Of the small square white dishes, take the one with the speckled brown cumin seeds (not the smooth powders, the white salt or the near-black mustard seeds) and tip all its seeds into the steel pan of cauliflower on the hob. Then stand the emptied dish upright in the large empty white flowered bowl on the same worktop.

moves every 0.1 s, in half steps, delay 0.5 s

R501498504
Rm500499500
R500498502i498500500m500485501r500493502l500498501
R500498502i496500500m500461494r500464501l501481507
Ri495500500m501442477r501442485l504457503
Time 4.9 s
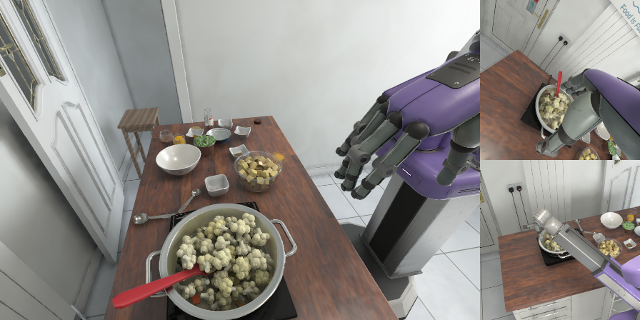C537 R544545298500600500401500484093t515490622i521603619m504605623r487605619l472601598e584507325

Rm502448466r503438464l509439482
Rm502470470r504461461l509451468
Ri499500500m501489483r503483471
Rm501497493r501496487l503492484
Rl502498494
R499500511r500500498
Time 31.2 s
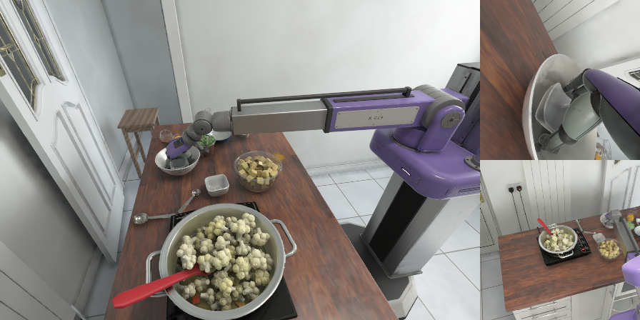C537 R435644437489594533405500468055t515498622i515598620m506536587r492531578l482532571e491594432

R515406502
R527404501
R541410500
R549430500
R552448501
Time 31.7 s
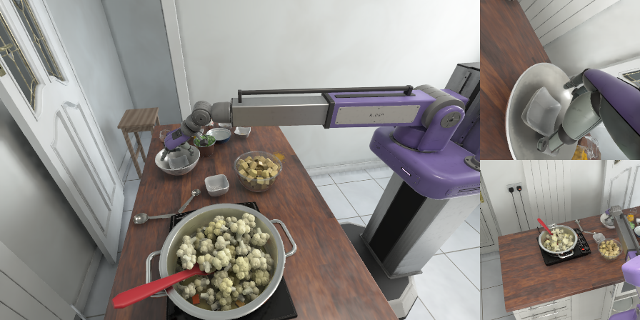C537 R435633436489594533405500468064t515492622i516606618m506536587r492531578l482532571e491584432

R539470501
R527484501
R515492500
hold
hold
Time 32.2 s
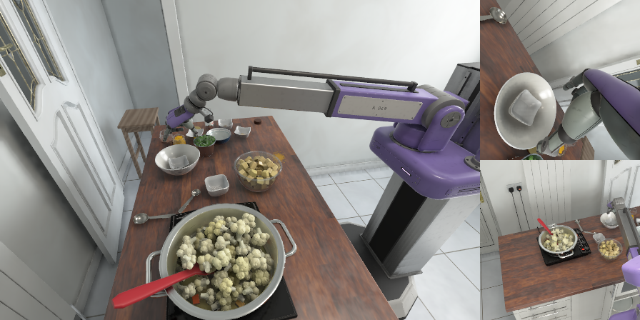C537 R443612436489594533405500468065t515490622i516603618m506536587r492531578l482532571e499566432

hold
hold
hold
hold
hold
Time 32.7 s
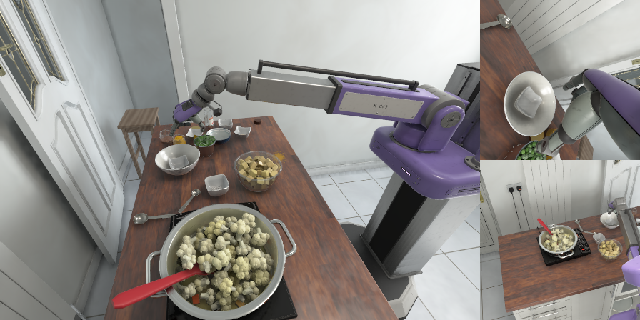C537 R449607436489594533405500468065t515490622i516603618m506536587r492531578l482532571e505562432

hold
hold
hold
hold
hold
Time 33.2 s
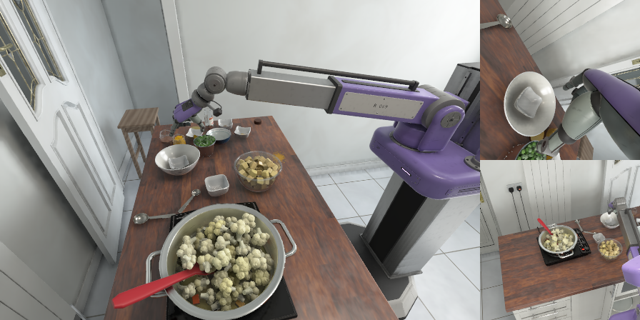C537 R449607436489594533405500468065t515490622i516603618m506536587r492531578l482532571e505562432

hold
hold
hold
hold
hold
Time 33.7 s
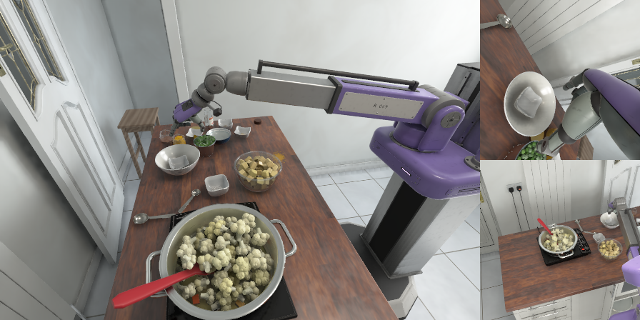C537 R449607436489594533405500468065t515490622i516603618m506536587r492531578l482532571e505562432

done
